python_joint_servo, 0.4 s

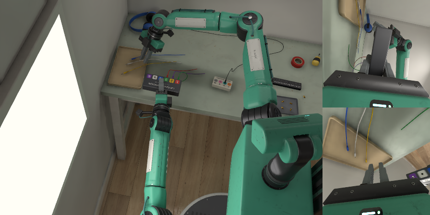R joints -41 102 28 82 127 -64 116, 570 -601 101, 28 37 -88, -80 60 -1, 15. L joints 52 -18 -78 73 -157 10 -65, 464 -464 117, 18 -98 0, 1 0 100, 30. Torso joints 539. Camera 346 428 1314, 7 -54 -84, -98 -19 4
right.servo_j([-0.711, 1.789, 0.489, 1.423, 2.209, -1.111, 2.021])
right.gripper.move(0.015)
left.servo_j([0.909, -0.318, -1.365, 1.275, -2.743, 0.179, -1.135])
left.gripper.move(0.030)
torso.move(0.539)

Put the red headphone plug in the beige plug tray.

right.servo_j([-0.447, 1.565, 0.523, 1.618, 2.057, -1.524, 1.829])
left.servo_j([0.909, -0.318, -1.364, 1.274, -2.743, 0.178, -1.135])
left.gripper.move(0.000)
